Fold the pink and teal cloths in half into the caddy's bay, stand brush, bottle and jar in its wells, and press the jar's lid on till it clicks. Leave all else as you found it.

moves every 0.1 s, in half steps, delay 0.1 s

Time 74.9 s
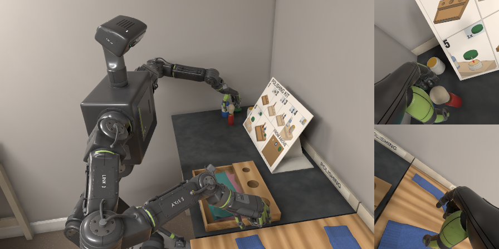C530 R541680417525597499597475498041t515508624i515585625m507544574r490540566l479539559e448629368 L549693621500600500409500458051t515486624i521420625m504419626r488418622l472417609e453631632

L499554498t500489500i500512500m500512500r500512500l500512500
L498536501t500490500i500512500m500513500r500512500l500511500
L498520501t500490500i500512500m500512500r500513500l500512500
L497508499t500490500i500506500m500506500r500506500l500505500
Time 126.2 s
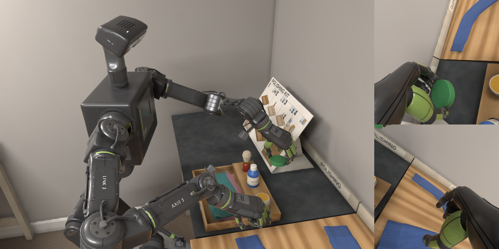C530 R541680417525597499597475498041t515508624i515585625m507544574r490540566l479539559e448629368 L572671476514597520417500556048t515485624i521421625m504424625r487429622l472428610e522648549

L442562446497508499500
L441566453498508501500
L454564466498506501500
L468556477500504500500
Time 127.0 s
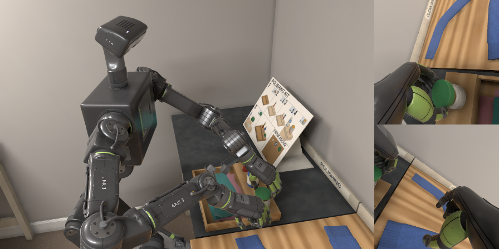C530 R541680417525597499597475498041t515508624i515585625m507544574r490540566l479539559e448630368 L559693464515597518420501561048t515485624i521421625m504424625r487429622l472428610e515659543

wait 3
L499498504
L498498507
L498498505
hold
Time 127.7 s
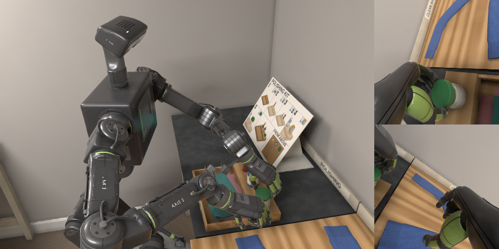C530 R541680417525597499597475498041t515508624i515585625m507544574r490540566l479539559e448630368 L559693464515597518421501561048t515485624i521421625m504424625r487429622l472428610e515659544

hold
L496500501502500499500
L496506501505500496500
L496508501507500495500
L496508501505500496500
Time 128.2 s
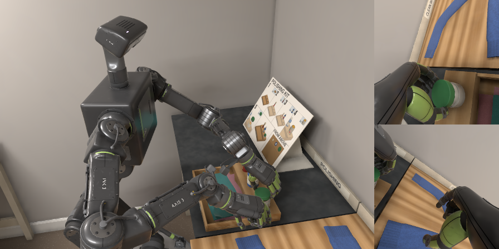C530 R541680417525597499597475498041t515508624i515585625m507544574r490540566l479539559e448630368 L559694464516596521421500561048t515485624i521421625m504424625r487429622l472428610e515659543

L496508501
L497510503
L499510503
L499510503
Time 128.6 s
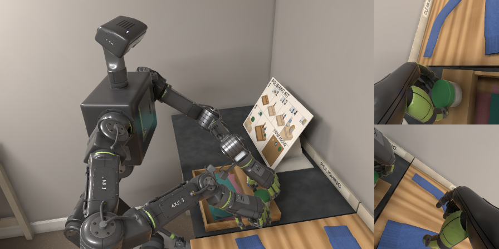C530 R541680417525597499597475498041t515508624i515585625m507544574r490540566l479539559e448630368 L558696464517596522421500561048t515485624i521421625m504424625r487429622l472428610e515660543

L499508503
L499508503
L499512503
L499514503
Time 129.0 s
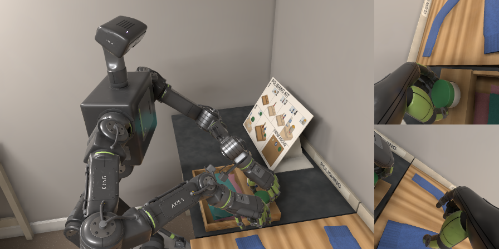C530 R541680417525597499597475498041t515508624i515585625m507544574r490540566l479539559e448630368 L559697464518596522421501561048t514485624i521421625m504424625r487429622l472428610e514660543

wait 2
Lt505462489i499524495
hold
L497506503
L497498503
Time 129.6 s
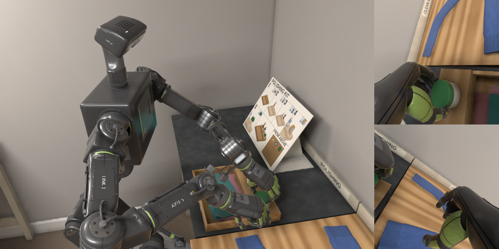C530 R541680417525597499597475498041t515508624i515585625m507544574r490540566l479539559e448630368 L559698464518596522421501561048t514485624i521421625m504424625r487429622l472428610e514661543

L497494503t502480497i500512499m500507499
Lt500501500i500501500m500501500
Lt500502500i500498500m500498500r500498500l500498500
Lt500504500i500496500m500496500r500495500l500495500
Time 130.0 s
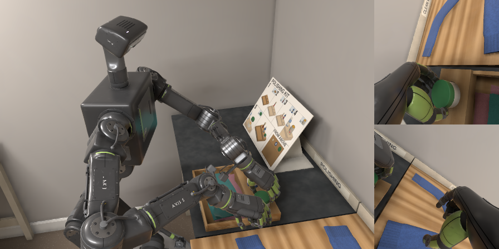C530 R542680417525597499597475498041t515508624i515585625m507544574r490540566l479539559e448630368 L559697464517596522421500561051t514487625i521420626m504423626r487429622l472427610e514661543

Lt500506500i500495500m500494500r500488500l500488500
Lt501503500i500496500
Lt501500500i499500500m500498500
Lt501498500i500503500
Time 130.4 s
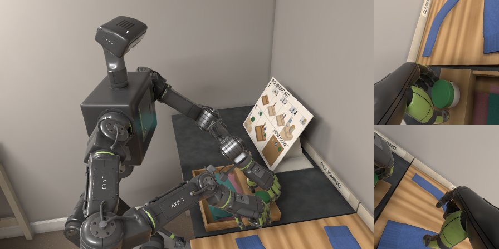C530 R541680417525597499597475498041t515508624i515585625m507544574r490540566l479539559e448630368 L558697464517596522421500561061t514492625i521414626m504417626r487418622l472416610e514661543

Lt500498500i500503500
Lt500498500
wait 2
L499482503t500504500i500497500m500496500r500496500l500496500
L497464503
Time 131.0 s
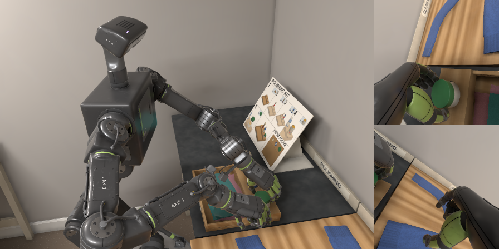C530 R541680417525597499597475498041t515508624i515585625m507544574r490540566l479539559e448630368 L558696464517596522421500561059t515490625i521416626m504416626r487416622l472413610e514660543

L488440507491502499500i500497500e513482512
L474424511483502500500
L454424519474502499500
L437432525468502499500
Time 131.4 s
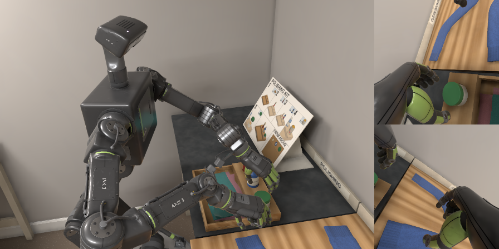C530 R542680417525597499597475498041t515508624i515585625m507544574r490540566l479539559e448629368 L553682466519598511421508561065t515493625i521413626m504413626r487413622l472411609e516659549

L429444528468504499500
L429454528470504498500
L444468522477502500500
L463482515485502501500
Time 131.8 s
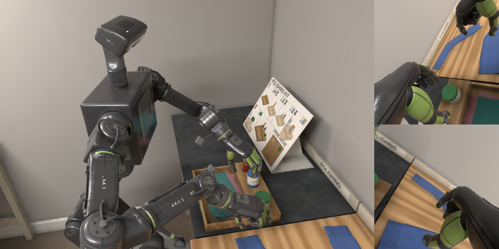C530 R541680417525597499597475498041t515508624i515585625m507544574r490540566l479539559e448629368 L539672470520597488423523559065t515493625i521413626m504413626r487413622l472411609e512665559

L481492507492500501500
hold
hold
hold
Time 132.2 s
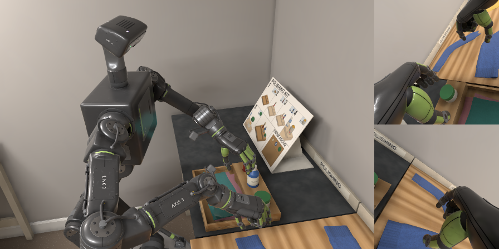C530 R541680417525597499597475498041t515508624i515585625m507544574r490540566l479539559e448629368 L537671471520597485423525559065t515493625i521413626m504413626r487413622l472411609e511666560

hold
hold
hold
hold
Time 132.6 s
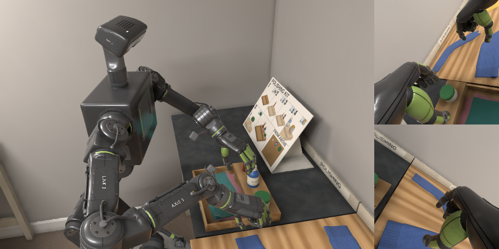C530 R541680417525597499597475498041t515508624i515585625m507544574r490540566l479539559e448629368 L537671471520597485423525559065t515493625i521413626m504413626r487413622l472411609e511666560

hold
hold
hold
hold
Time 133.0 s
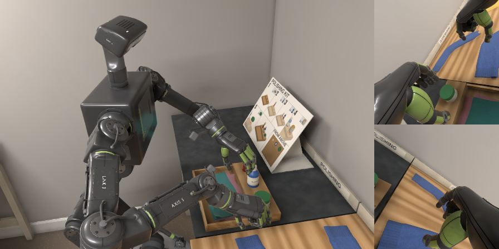C530 R541680417525597499597475498041t515508624i515585625m507544574r490540566l479539559e448630368 L537671471520597485423525559065t515493625i521413626m504413626r487413622l472411609e511666560

done
